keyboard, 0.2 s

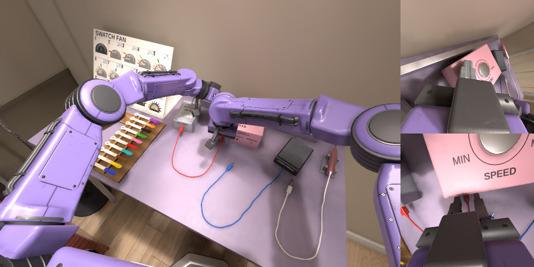R 87 558 435, 10 97 24, 94 -1 -34, 32. L 121 494 562, 83 54 8, 37 -44 -82, 0. Base. Camera 604, 0 77 64, 100 0 0

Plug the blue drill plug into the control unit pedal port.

R> d1 r16 s20 e4 z3
